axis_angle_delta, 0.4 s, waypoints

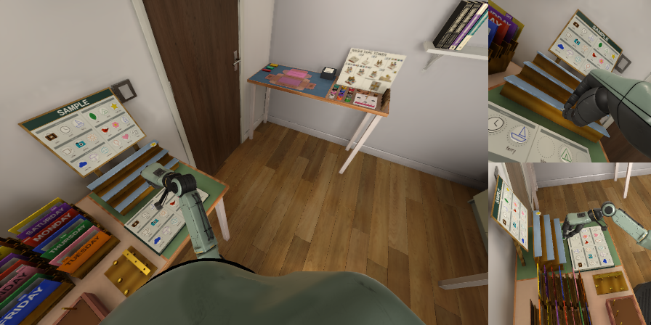R 695 42 85, 47 23 -85, 80 30 52, 0, tips 19 47 148, 22 63 149, 8 52 78, -13 50 70. Base. Camera 94 -45 722, 55 -38 -75, -57 -82 0

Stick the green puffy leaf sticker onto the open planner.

position: -1.8 0.5 -2.8; rotation: -0.44 0.90 -0.02 3.4; gripper: 0.0; thumb: 0.0 0.7 -0.1; index: 0.1 -0.6 -0.2; middle: 0.0 0.1 -0.2; ring: 0.0 0.3 -0.3
base: 0.0 0.0 -0.1
